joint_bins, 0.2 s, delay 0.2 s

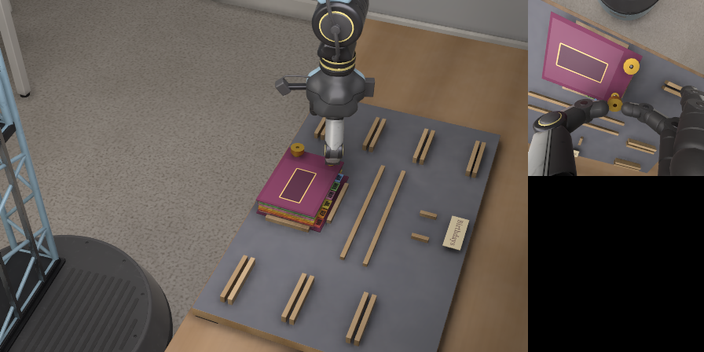R joints -9 69 -1 99 6 13 -101, 674 90 93, 0 0 -100, -23 97 0, 18, tips 0 -23 158, 30 111 168, 0 18 160, -30 111 168. Torso joints 851. Camera 867 -978 1002, -21 71 -67, 96 28 -1

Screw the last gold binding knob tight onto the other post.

128 129 128 127 128 128 128 6 128 128 128 128 128 128 128 128 128 128 128 128 128
